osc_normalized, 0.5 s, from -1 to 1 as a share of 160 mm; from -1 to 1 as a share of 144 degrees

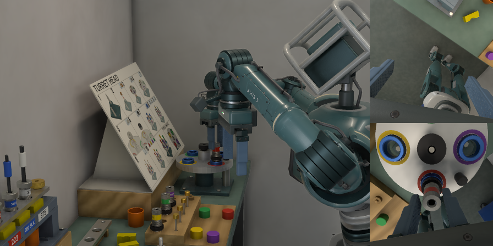R 407 -331 1149, 0 1 -100, -53 -85 -1, 34. L 279 320 1293, -1 0 -100, 34 -94 0, 110. Base. Camera 152 1551 1670, 18 -96 -23, -98 -18 -1

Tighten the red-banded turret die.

[0.000, -0.002, -0.004, 0.000, 0.000, 0.010, 0.72, 0.000, 0.000, 0.000, 0.000, 0.000, 0.000, -1.00, 0.000, 0.000, 0.000]
